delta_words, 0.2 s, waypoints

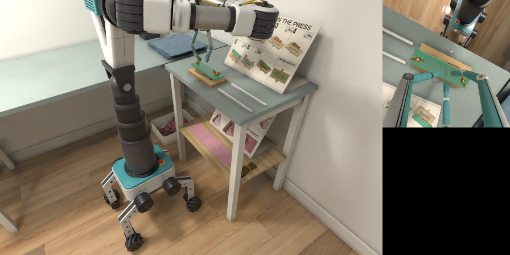R 43 485 1130, 0 100 0, -48 0 88, 26, tips 0 -20 199, 17 10 199, -17 10 199. Base. Camera 1382, -3 63 77, 100 5 0

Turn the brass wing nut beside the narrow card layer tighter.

R right 13 near 18 ccw 36 open 1t500500500i499501500m500500500 B500500500
